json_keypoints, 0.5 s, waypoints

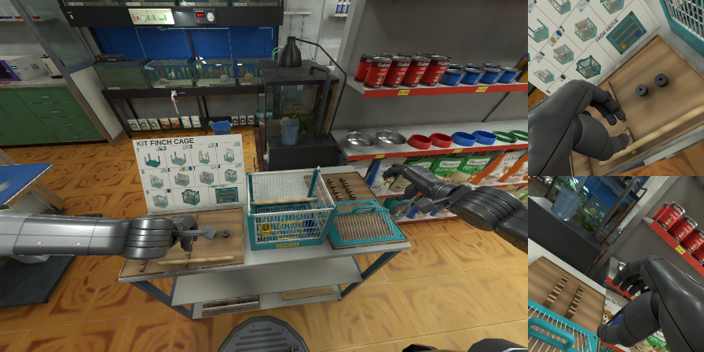R 434 -459 209, 47 1 -88, 88 3 47, 60, tips 15 9 124, 21 84 126, 4 84 126, -12 84 122, -28 87 109. L 341 190 119, -8 6 -99, -100 -3 8, 19, tips 15 -30 124, 24 -63 125, 6 -64 125, -10 -41 66, -22 -39 59. Base. Head -5 43. Camera 73 -8 628, 73 -6 -68, -9 -100 0
{"right": {"points": [378.1, -460.1, 315.2, 398.8, -460.0, 190.4, 469.7, -457.6, 227.9], "thumb": [15.0, 9.2, 124.3], "index": [20.9, 84.4, 125.6], "middle": [4.1, 84.5, 125.6], "ring": [-12.3, 84.4, 121.7], "little": [-27.5, 86.9, 108.7]}, "left": {"points": [350.9, 182.4, 238.1, 321.9, 189.5, 120.3, 360.3, 190.8, 117.2], "thumb": [14.5, -30.1, 124.5], "index": [23.6, -63.2, 125.2], "middle": [6.1, -64.1, 125.3], "ring": [-9.6, -40.6, 66.1], "little": [-21.5, -38.8, 59.4]}, "base": [0.0, 0.0, 0.000], "head": [-0.086, 0.751]}

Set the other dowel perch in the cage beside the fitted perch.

{"right": {"points": [379.3, -460.4, 314.7, 400.0, -460.2, 190.0, 470.6, -457.9, 227.3], "thumb": [15.2, 9.6, 124.3], "index": [20.9, 84.6, 125.6], "middle": [4.1, 84.6, 125.6], "ring": [-12.3, 84.6, 121.7], "little": [-27.4, 87.0, 108.7]}, "left": {"points": [343.5, 193.4, 177.3, 307.4, 201.5, 61.5, 345.7, 203.0, 56.2], "thumb": [14.6, -29.9, 124.5], "index": [23.6, -63.3, 125.2], "middle": [6.1, -63.4, 125.2], "ring": [-9.6, -40.7, 66.2], "little": [-21.3, -38.8, 59.3]}, "base": [-0.9, 0.4, 0.000], "head": [-0.085, 0.749]}
